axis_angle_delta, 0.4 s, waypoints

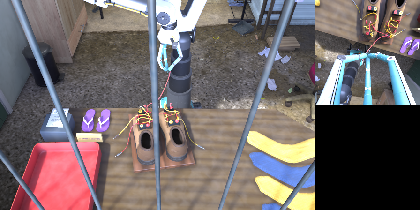R 357 -143 1072, -1 -1 -100, -39 -92 2, 1, tips 0 -8 199, 5 4 199, -4 4 199. Base. Camera 1298 -304 1835, -69 8 -72, 14 99 -2

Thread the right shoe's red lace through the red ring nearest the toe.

position: 2.8 7.2 -6.8; rotation: 0.02 0.01 1.00 32.6; gripper: 0.0; thumb: 0.0 0.7 -0.2; index: -0.8 -0.5 -0.3; middle: 0.8 -0.6 -0.4
base: 0.0 0.0 0.0
